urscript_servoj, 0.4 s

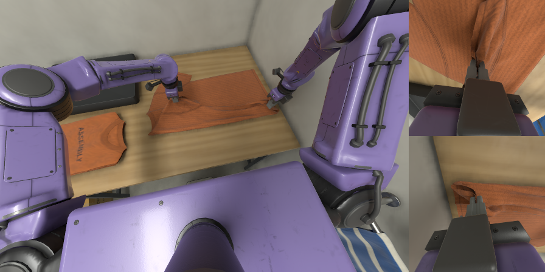R joints 138 4 -27 110 44 -34 120, 447 -422 868, 8 0 -100, -27 96 -3, 4. L joints 106 10 55 75 -52 -71 -16, 581 37 872, 14 0 -99, -99 7 -14, 8. Torso joints 733. Base. Head -12 66. Camera 108 -12 1426, 40 -8 -91, -21 -98 0
servoj([2.4040, 0.0763, -0.4681, 1.9267, 0.7616, -0.5910, 2.0927]) # right
rq_move(245) # right
servoj([1.8486, 0.1702, 0.9538, 1.3166, -0.9145, -1.2315, -0.2868]) # left
rq_move(234) # left
set_torso([0.733])
set_base([0.000, 0.000, 0.0000])
set_head([-0.2082, 1.1529])

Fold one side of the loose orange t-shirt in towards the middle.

servoj([2.3469, 0.0612, -0.4590, 1.8213, 0.7709, -0.6527, 2.1628]) # right
rq_move(254) # right
servoj([1.7969, 0.1217, 0.9688, 1.1550, -0.8726, -1.2676, -0.3720]) # left
rq_move(240) # left
set_base([-0.024, 0.000, 0.0002])
set_head([-0.2077, 1.1518])
